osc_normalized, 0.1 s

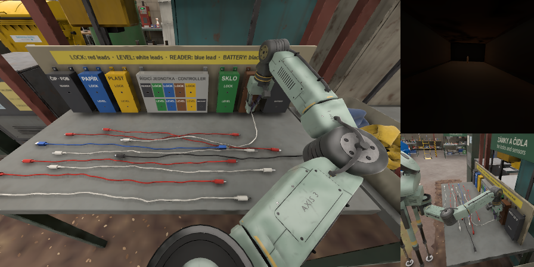R 798 -241 71, 18 1 -98, 3 -100 0, 12. Base. Head 0 42. Camera 239 0 407, 74 0 -67, 0 -100 0

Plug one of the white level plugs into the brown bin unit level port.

[0.015, 0.005, 0.003, 0.000, 0.000, 0.000, 1.00, 0.000, 0.000, 0.000, 0.000, 0.000]
